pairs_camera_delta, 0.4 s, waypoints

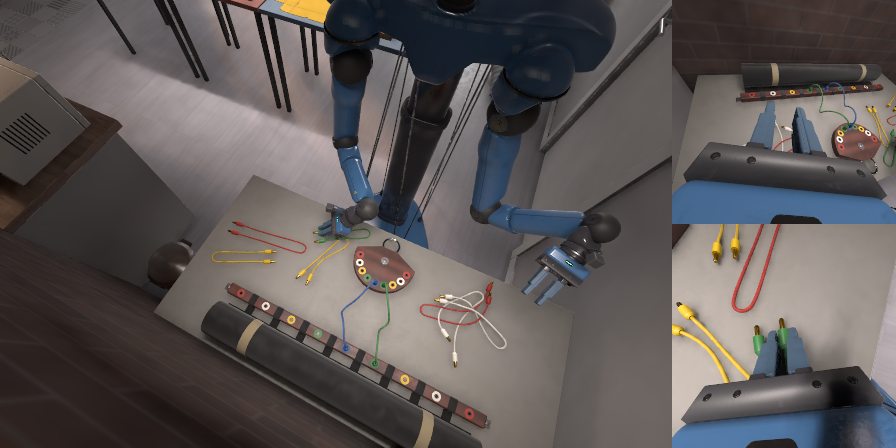R -51 27 1164, -70 34 63, -5 -90 43, 14. L 495 178 766, -64 76 12, -70 -64 31, 27. Base. Camera 1080, -1 -43 -90

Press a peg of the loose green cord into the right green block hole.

R: position x=+13 y=+12 z=-40 rotation rx=-7.9 ry=+8.2 rz=-2.4 grip=-14 | L: position x=+0 y=+0 z=+0 | base forward=+0 left=+0 turn_left=+0.0
